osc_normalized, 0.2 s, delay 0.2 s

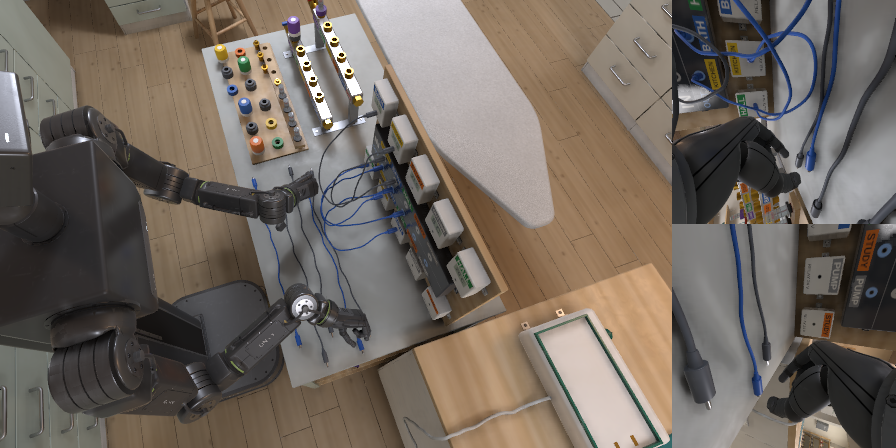R 480 -249 41, 9 -74 -67, 99 13 0, 12, tips 13 21 104, 13 56 105, 5 36 63, -8 34 55, -18 33 50. L 477 223 42, 8 74 -67, -99 10 0, 12, tips 13 -22 104, 13 -57 105, 6 -37 62, -8 -34 55, -17 -33 50. Base. Camera 381 -347 1046, 13 38 -92, 95 -31 0

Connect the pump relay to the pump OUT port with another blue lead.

[-0.002, 0.001, -0.065, 0.006, 0.010, -0.029, 0.68, 0.000, 0.000, 0.000, 0.000, 0.000, 0.000, 0.000, 0.000, 0.000, 0.000, 0.000, 0.000, 0.000, 0.000, 0.000, 0.003, 0.001, -0.065, -0.003, 0.001, 0.033, 0.68, 0.000, 0.000, 0.000, 0.000, 0.000, 0.000, 0.000, 0.000, 0.000, 0.000, 0.000, 0.000, 0.000, 0.000, 0.000, 0.000, 0.000, 0.000]
